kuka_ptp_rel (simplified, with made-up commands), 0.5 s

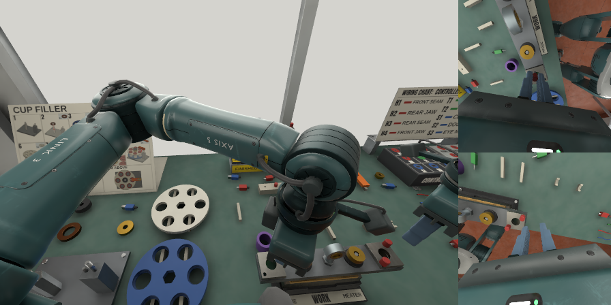R joints 116 69 -108 124 -79 90 11, 362 -280 162, 0 0 -100, 67 -74 0, 23. L joints 96 7 -85 117 -83 92 6, 277 -42 155, 2 0 -100, -97 25 -2, 10. Torso joints 399. Base. Camera 114 19 481, 78 17 -60, 22 -98 0

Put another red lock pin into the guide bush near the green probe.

L: PTP_REL {A1 -0.09, A2 -0.76, A3 0.00, A4 1.11, A5 0.04, A6 -0.18, A7 0.86}
L: GRIP(0.4)
